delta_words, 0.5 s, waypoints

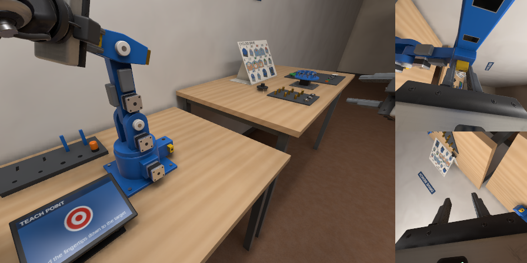R 400 128 424, -21 22 95, -38 88 -29, 48. L -204 16 401, -3 25 97, 24 -94 25, 25. Base. Head 15 30. Camera 431, 0 50 87, 100 0 0

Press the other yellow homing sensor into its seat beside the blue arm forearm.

R right 0 L left 10 away 10 tipaway 0 close 11 B500500500
